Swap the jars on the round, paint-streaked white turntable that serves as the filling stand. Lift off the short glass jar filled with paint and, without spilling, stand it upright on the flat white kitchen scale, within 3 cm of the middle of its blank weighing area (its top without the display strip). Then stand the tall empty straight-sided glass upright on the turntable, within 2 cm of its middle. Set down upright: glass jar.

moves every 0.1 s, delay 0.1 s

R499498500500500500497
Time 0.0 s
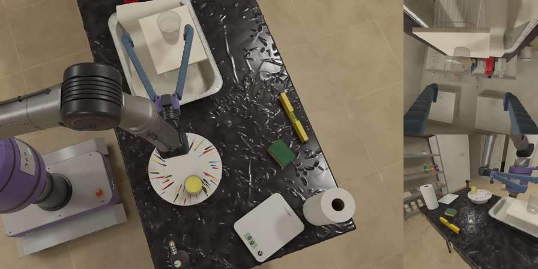C574 R460798428484507599401498484190e442688323

R500498495498500498500
R502498487495499495495
R503497478492497491500
R504496472489496488494
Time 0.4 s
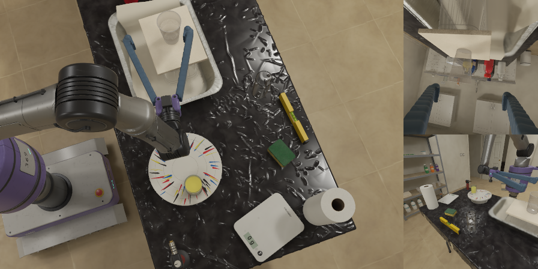C574 R461798423484514598402505483182e439682320

R506497469488496487500
R505497468487496487495
R506498470486496487500
R506498470486496487495
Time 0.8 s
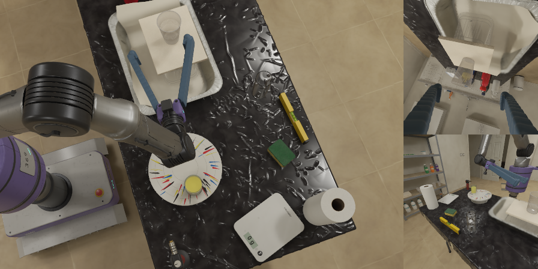C574 R464797410484535592405520476171e429666314

R505499470486495487500
R506500470486495488495
R506500469486495488500
R505500469486495488495
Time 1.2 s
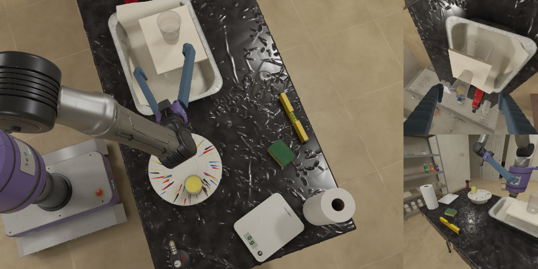C574 R467798396486554583412532464161e418653312

R506500469486495487500
R506501469485495487494
R506502468485495488500
R506502467485494489495
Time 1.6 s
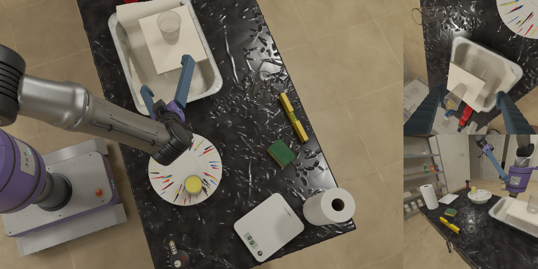C574 R471799382493572570422540451151e407643312

R506503467485494489500
R507503466485494489494
R507503465485494489500
R507505465485493490494
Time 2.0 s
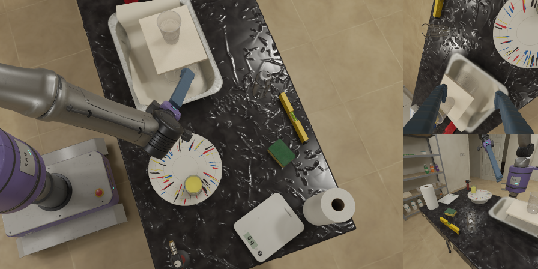C574 R474801367501584554434541437140e397635314

R506506464485493490500
R507506463485493490496
R507506462484493490500
R508508461484492490500
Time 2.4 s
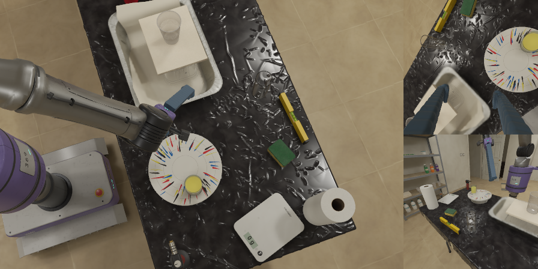C574 R478804351510593536448536422130e390631315

R507509460485492490500
R507510458485492491500
R508511457485491491500
R508513456484490492500
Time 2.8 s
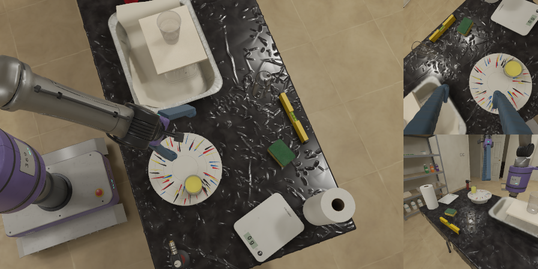C574 R482808333520596519464526410130e387629315

R508515454485491492500
R509516452485491492500
R509517450486490492500
R509518451487490493500
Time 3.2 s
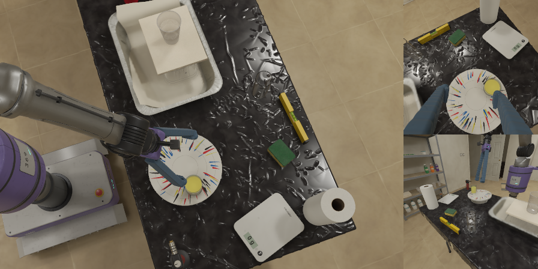C574 R487815313530595504481511402130e389630312

R506516458489492494500
R504512470492495496500
R501507482495498498500
R499503491
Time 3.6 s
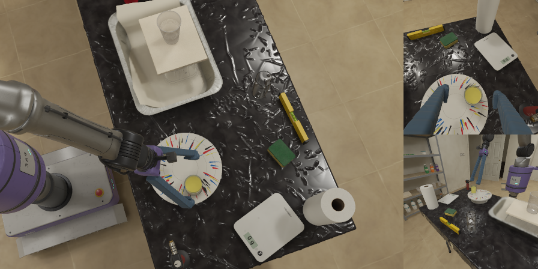C574 R490821300536593497490501400130e393632309

hold
hold
hold
hold
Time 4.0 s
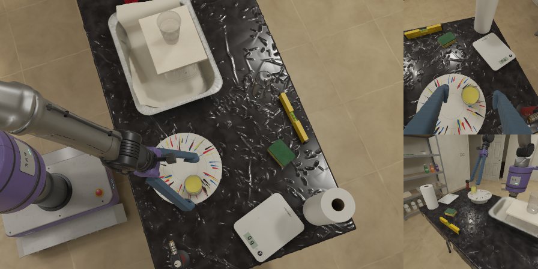C574 R490821299536593496490500400130e393632309

hold
R499498498
hold
hold
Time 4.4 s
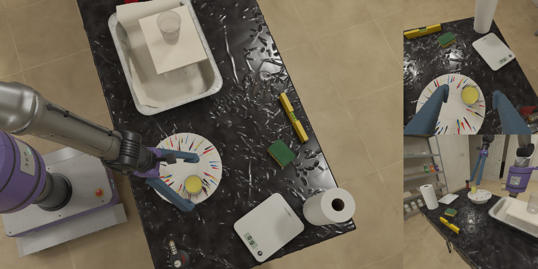C574 R490821299536593496490500400130e393632309

R499498500
hold
R499499500
R501504500
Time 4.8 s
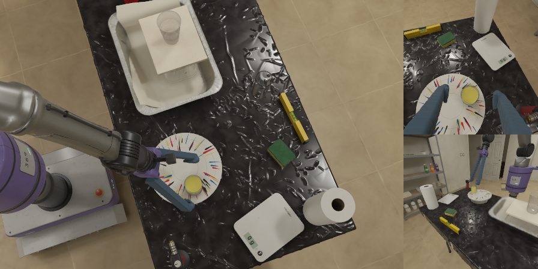C574 R490821299536593496490500400130e393632309

R503510499
R505518499
R506524499
R505527499
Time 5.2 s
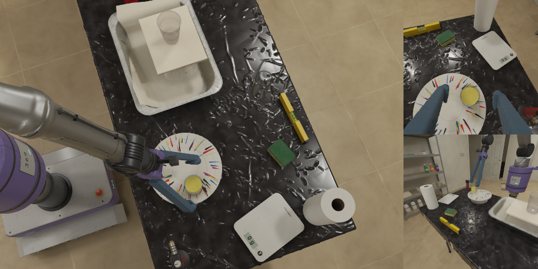C574 R492828299536593496490500400130e400637308

R502526499
R500519499
R499512500
R499505500
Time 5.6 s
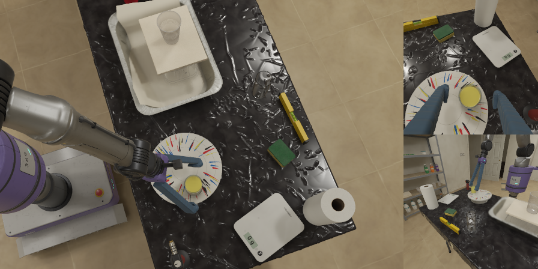C574 R493838298536593496490500400130e407643307

hold
hold
hold
hold
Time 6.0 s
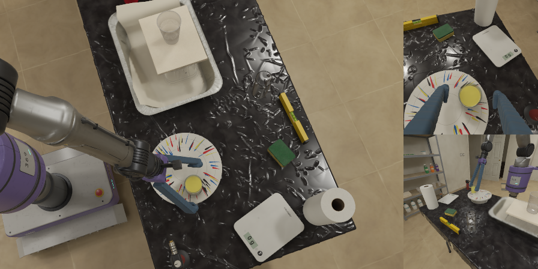C574 R493838298536593496490500400130e407643307

hold
R500498500
hold
hold
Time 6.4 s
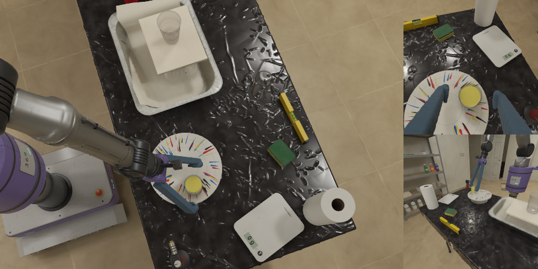C574 R493838298536593496490500400130e407643307

R499498500500500500460
R499498500500500500460
R499498500500500499460
R500498500500500499460
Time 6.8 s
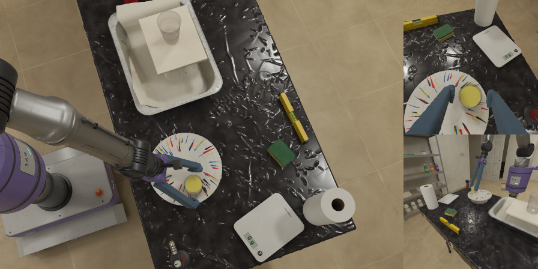C574 R493838298537593496490500400081e407643307

R500498500500500500460
R499499500500500500460
R499499500500500500490
R499495500500500500490
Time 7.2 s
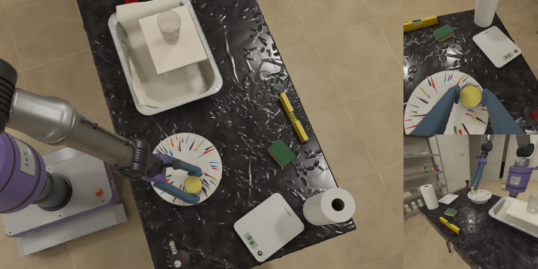C574 R493838298537593496490500400063e407643307

R500488500500500500490
R500476501
R499465500
R499465500
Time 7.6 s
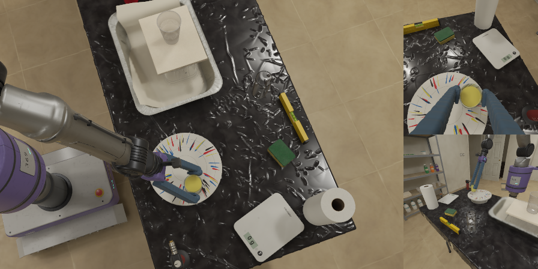C574 R493830298537593496490500400063e401638308

R499473500
R500484500
hold
hold
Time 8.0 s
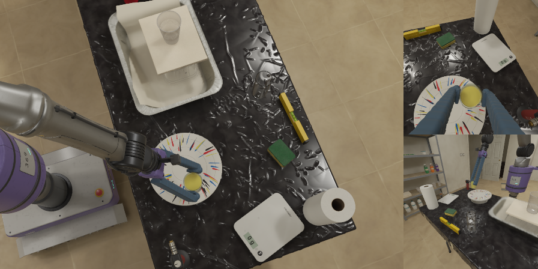C574 R493823299537593496490500400063e395634309

R500498499
R503496498
R509495496
R521495491500501500500
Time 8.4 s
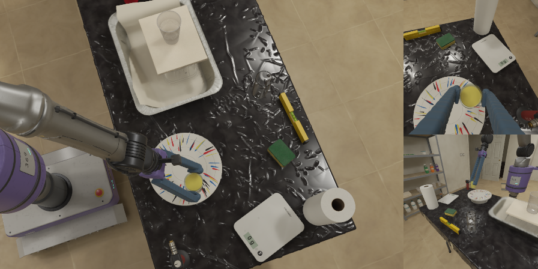C574 R495822298537593496490500400063e396635308

R532497486
R542498481500502499500
R548497479500503498500
R550497478
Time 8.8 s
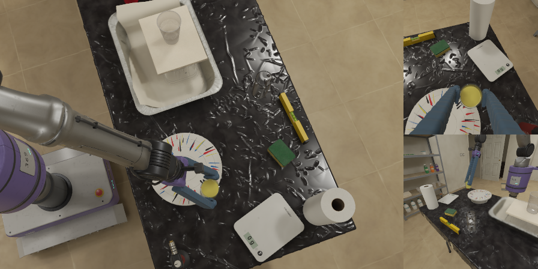C574 R512822291535594496487500401063e405642305

R550497477499502497500
R551498477
R551498478499502497500
R551499478499502497500
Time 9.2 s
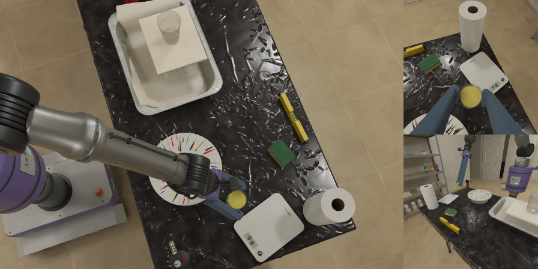C574 R535822281534594495485500401063e417653300

R551502478499502497500
R549508478
R546515479500501497500
R541526482500501497500
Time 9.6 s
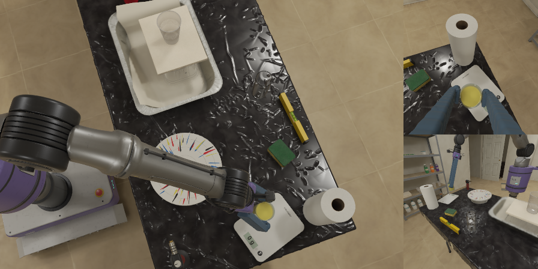C574 R554825273534594494483500401063e427666297

R533535486499501496500
R520541492499501496500
R508540496
R502532498
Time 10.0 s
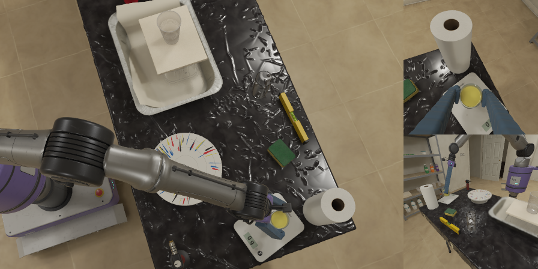C574 R567844268536593493481500402063e440687292

R499523500
R498513500
R498508500
R497505500
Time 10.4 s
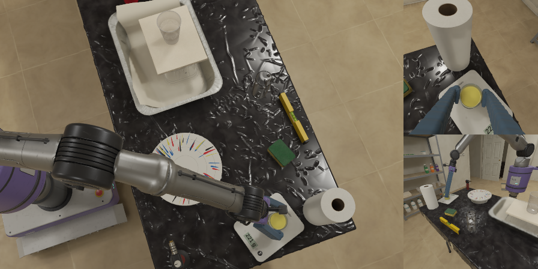C574 R568851268537592493482500402063e442692292

hold
hold
R497503500501500501536
R497501500
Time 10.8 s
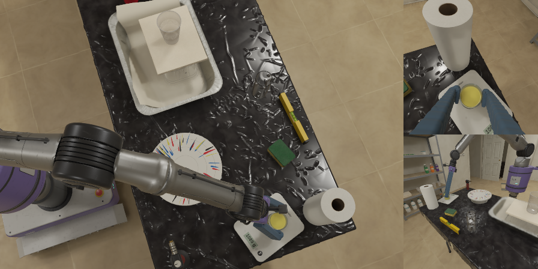C574 R567851268537593493482500402067e442692292

hold
hold
hold
R500498500
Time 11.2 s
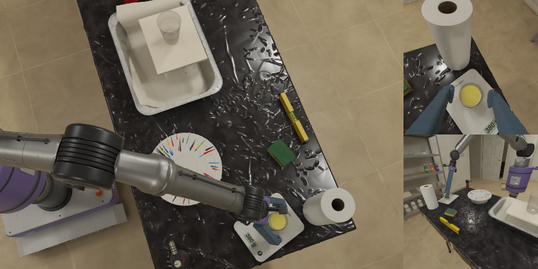C574 R567852268536593493482500402099e442692292

hold
hold
hold
R499491500
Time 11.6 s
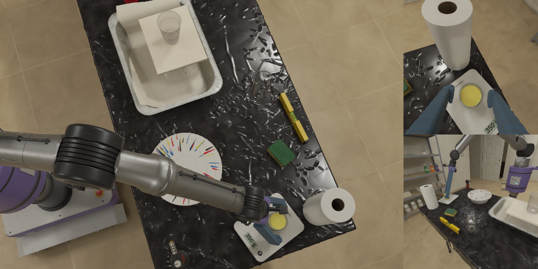C574 R567852268536593493482500402099e442692292

R499481500500500500530
R499467502
R498459505
R498453513500499501500
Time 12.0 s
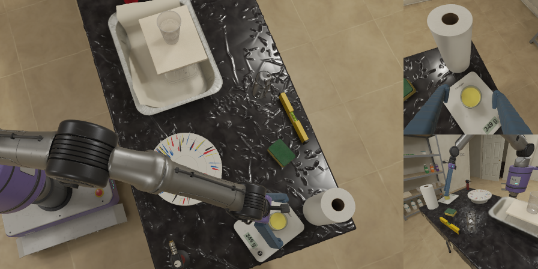C574 R567840269537593493482500402129e438685293

R497454523500497501500
R497461533500496501500
R496469541500496500500
R496477547500495500500
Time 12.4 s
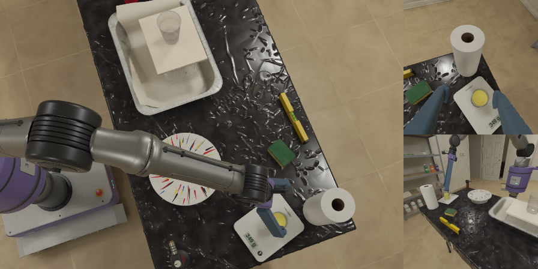C574 R566823282537593495486500401129e433674301

R495485552501494501500
R495492553501494501500
R495497552501494501500
R495497553501493500500
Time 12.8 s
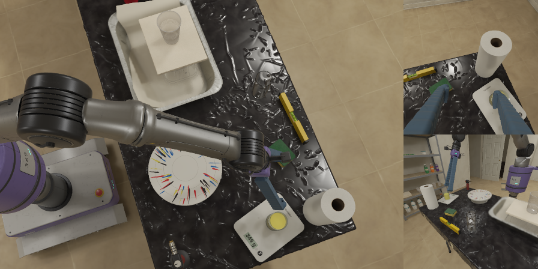C574 R564820305537593498495499400129e431669312

R495497553501493500500
R495498552501493500500
R495499553501494501500
R494499553501494501500
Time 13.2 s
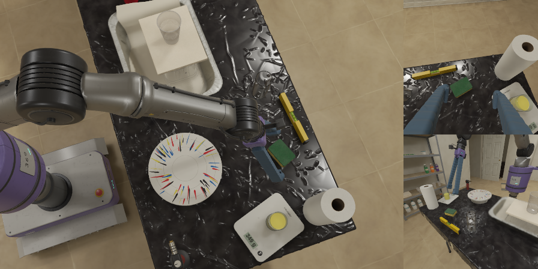C574 R562819328537593501505499400129e430668323

R494498553501493500500
R495498552501493500500
R495498552501494500500
R495499553501494500500
